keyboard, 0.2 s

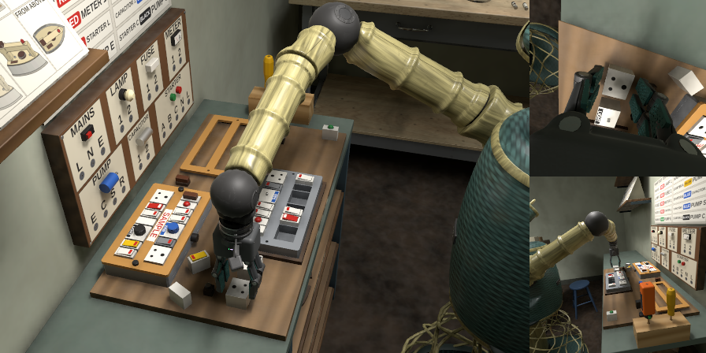R -59 892 795, 0 100 -1, -96 0 27, 56. Camera 965, 0 62 79, 100 1 0

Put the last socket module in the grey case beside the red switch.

> d1 f7
